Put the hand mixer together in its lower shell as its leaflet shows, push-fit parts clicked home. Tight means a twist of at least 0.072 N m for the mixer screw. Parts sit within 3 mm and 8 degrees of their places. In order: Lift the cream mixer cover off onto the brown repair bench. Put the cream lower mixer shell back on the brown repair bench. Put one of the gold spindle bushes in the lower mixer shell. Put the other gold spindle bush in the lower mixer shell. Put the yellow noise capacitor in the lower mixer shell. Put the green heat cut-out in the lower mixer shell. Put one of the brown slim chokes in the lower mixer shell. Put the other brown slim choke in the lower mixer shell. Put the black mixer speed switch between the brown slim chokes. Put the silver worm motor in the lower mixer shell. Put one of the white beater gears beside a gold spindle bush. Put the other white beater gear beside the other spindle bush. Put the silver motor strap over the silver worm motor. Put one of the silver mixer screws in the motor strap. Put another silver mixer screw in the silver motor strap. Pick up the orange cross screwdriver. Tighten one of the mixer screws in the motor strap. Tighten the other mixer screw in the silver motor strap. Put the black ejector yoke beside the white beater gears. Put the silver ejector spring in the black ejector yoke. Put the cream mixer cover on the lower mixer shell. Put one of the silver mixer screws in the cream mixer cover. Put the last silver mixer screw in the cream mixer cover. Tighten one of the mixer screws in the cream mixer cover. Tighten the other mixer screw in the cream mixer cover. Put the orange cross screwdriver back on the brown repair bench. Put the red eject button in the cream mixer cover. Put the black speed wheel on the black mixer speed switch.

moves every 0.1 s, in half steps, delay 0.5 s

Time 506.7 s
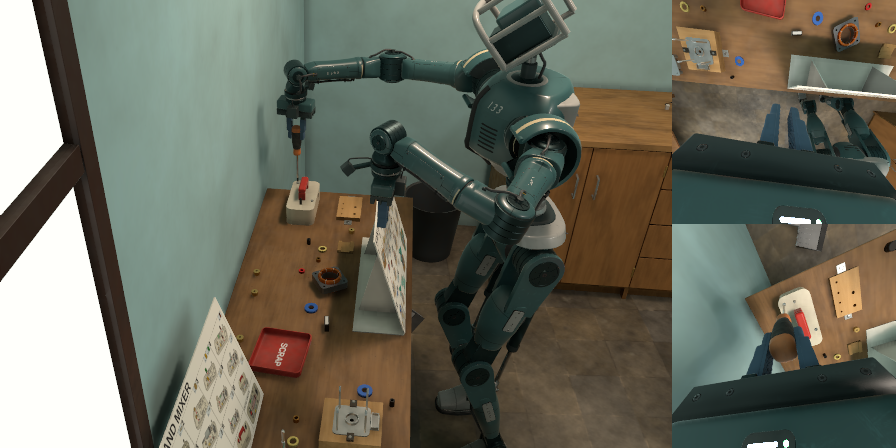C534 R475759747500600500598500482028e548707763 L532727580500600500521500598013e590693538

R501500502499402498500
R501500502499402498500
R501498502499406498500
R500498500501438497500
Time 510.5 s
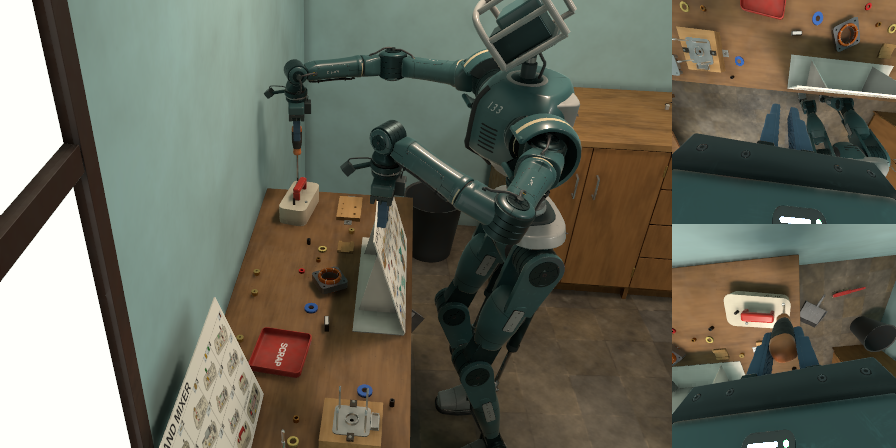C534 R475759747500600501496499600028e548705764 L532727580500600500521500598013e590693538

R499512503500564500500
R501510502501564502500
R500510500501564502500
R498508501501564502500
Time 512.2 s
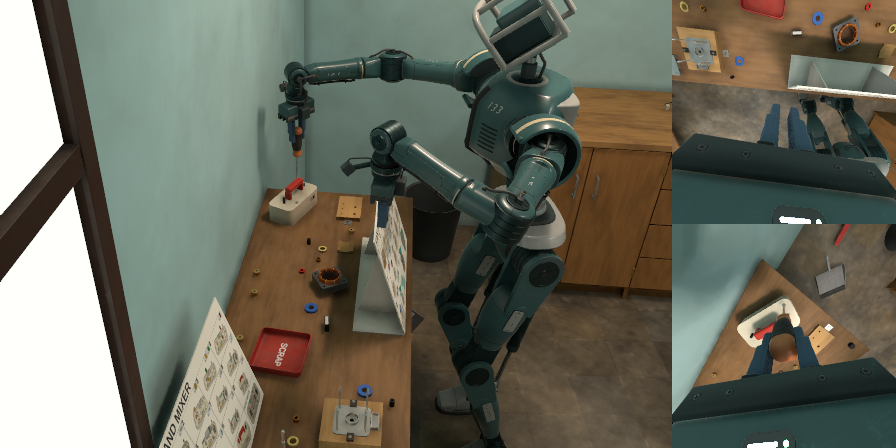C534 R475761746499600501572500570028e548706764 L532727580500600500521500598013e590693538

R501496502501438497500
R501496502502478499500
R501498497500496500500
hold
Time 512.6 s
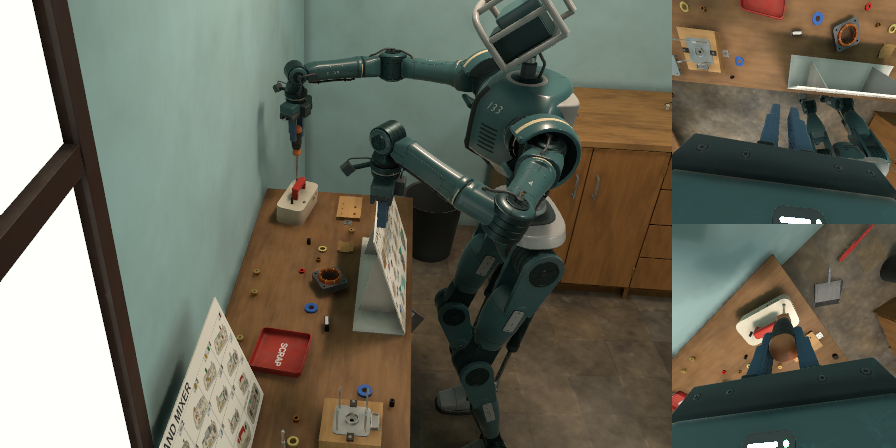C534 R475760747499600501544500590028e548706764 L532727580500600500521500598013e590693538

R500502500
R501512502
R503520501500504500500
R502518499500526500500
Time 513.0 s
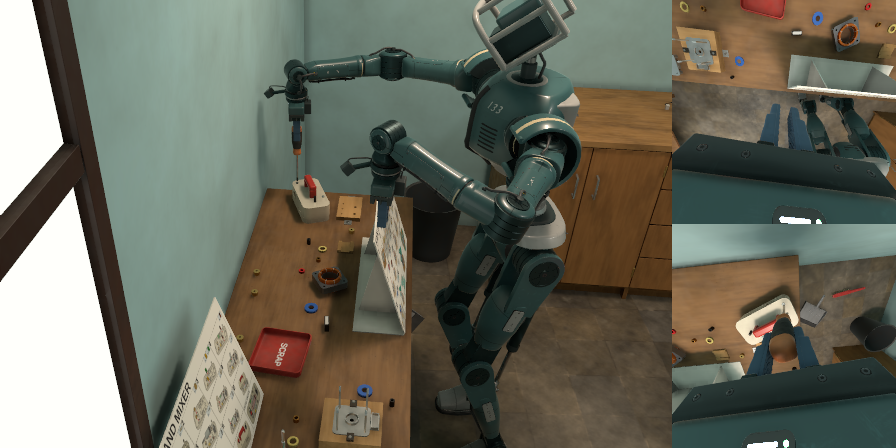C534 R475759747500600501496499600028e548705764 L532727580500600500521500598013e590693538

R502516499500552500500
R502512499500562500500
R500510500500564500500
R498502501500490500500
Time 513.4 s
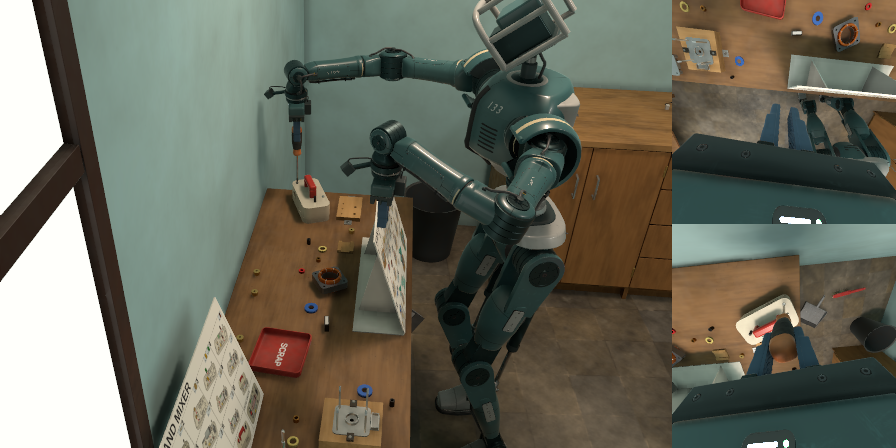C534 R475760747500600501496499600028e548705764 L532727580500600500521500598013e590693538

hold
hold
hold
hold
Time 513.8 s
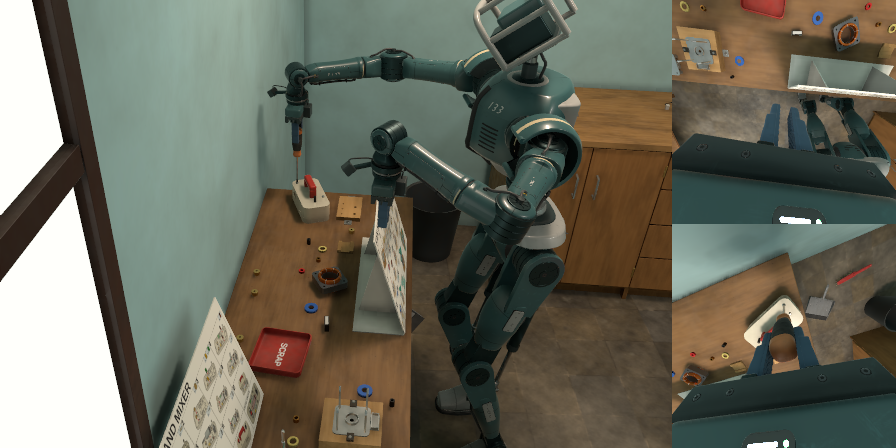C534 R475761746499600502527499596028e548706764 L533727580500600500521500598013e590693538

R498496501500500500500
R498490501500496500500
R498488501500470500500
R501490502502446499500
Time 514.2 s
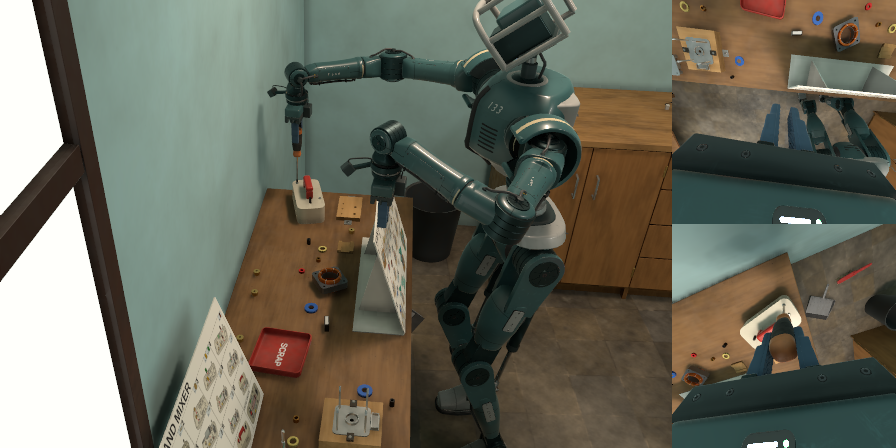C534 R475761746499600501522499597028e548706764 L532727580500600500521500598013e590693538

R503496501502458499500
hold
hold
hold
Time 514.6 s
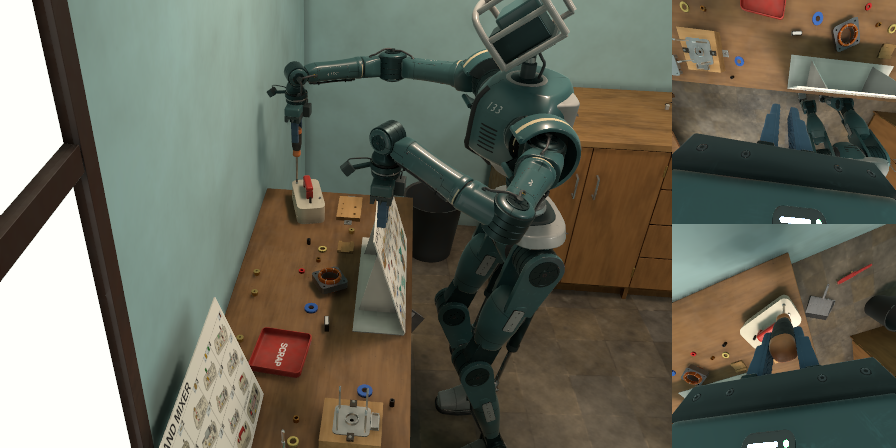C534 R475760746499600501518499598028e548706764 L532727580500600500521500598013e590693538

hold
R496506502499500498500
R495514504497500497500
R497516503
